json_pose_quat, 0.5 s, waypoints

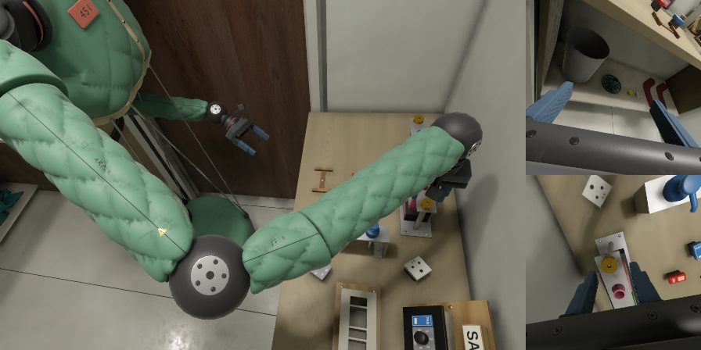R 879 -250 982, 0 0 -100, -98 17 0, 46. L 397 130 756, 79 -43 -44, -31 -89 33, 110. Base. Camera 640 -683 1693, -19 57 -80, 98 8 -17
{"right": {"position": [0.879, -0.250, 0.982], "rotation": [0.001, -0.643, 0.766, -0.001], "gripper": 0.046}, "left": {"position": [0.397, 0.130, 0.756], "rotation": [0.224, 0.847, -0.056, 0.478], "gripper": 0.110}, "base": [0.000, 0.000, 0.000]}

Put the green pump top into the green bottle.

{"right": {"position": [0.802, -0.263, 1.010], "rotation": [0.001, -0.868, 0.496, 0.001]}, "left": {"position": [0.397, 0.129, 0.756]}}
